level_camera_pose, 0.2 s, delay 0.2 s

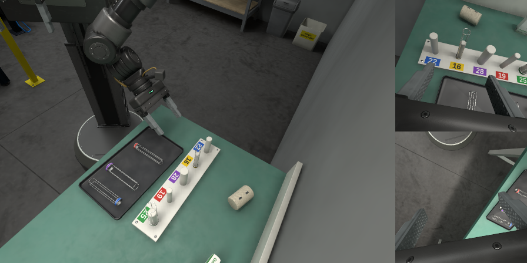R -425 316 565, 0 100 0, 99 0 13, 110. L -41 515 435, 62 68 -40, -54 -1 -84, 80. Camera 679, 8 78 62, 100 -10 0
R394579391500600500599500513110 L490629359562568460446499416080

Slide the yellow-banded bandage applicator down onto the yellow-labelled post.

L489628359562568460446500416080
